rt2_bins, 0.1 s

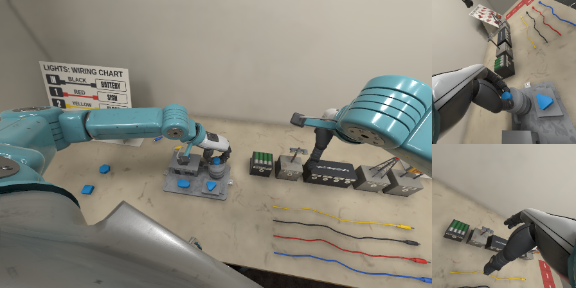R 463 -47 263, 0 0 -100, 100 0 0, 96, tips 15 -12 123, 21 106 124, 4 106 125. L 409 195 93, 0 0 -100, -70 72 0, 16, tips 15 -31 124, 21 -61 125, 3 -63 125. Base. Head 29 52. Camera 111 36 609, 55 30 -78, 48 -88 0

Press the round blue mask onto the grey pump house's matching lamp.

0 128 128 128 128 128 128 0 128 128 128 128 128 128 128 128 128 128 128 128 128 128 128 250 128 128 128 128 128 128 128 128 128 128 128 128 128 128
